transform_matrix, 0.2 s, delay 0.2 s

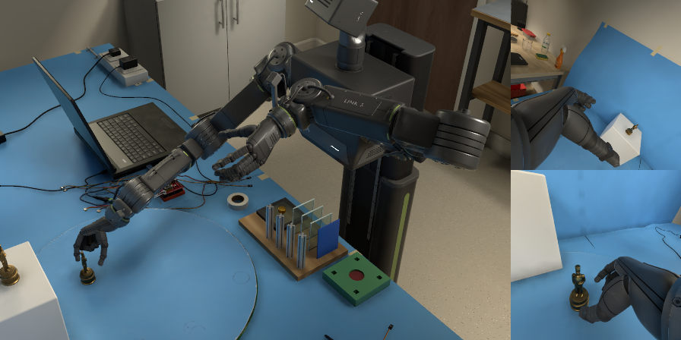R 713 -180 61, 44 37 -82, 65 -76 0, 32, tips 13 9 105, 13 70 105, 5 36 63, -8 34 56, -17 33 50. L 503 130 481, 71 -61 -36, -61 -78 12, 81, tips 13 10 103, 18 -89 104, 3 -89 105, -11 -90 102, -24 -88 86. Base. Camera 998 953 1142, -46 -66 -59, -82 58 0
right matrix: 0.624 0.649 0.436 0.713 0.531 -0.761 0.374 -0.180 0.574 -0.002 -0.819 0.061; gripper: 0.032; thumb: 0.013 0.009 0.105; index: 0.013 0.070 0.105; middle: 0.005 0.036 0.063; ring: -0.008 0.034 0.056; little: -0.017 0.033 0.050
left matrix: 0.351 -0.613 0.708 0.503 -0.137 -0.781 -0.609 0.130 0.926 0.117 -0.358 0.481; gripper: 0.081; thumb: 0.013 0.010 0.103; index: 0.018 -0.089 0.104; middle: 0.003 -0.089 0.105; ring: -0.011 -0.090 0.102; little: -0.024 -0.088 0.086
base: 0.000 0.000 0.000

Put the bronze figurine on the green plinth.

right matrix: 0.615 0.662 0.428 0.731 0.541 -0.750 0.381 -0.168 0.573 -0.002 -0.819 0.038; ring: -0.008 0.034 0.055
left matrix: 0.350 -0.613 0.708 0.503 -0.137 -0.781 -0.609 0.130 0.927 0.116 -0.357 0.481
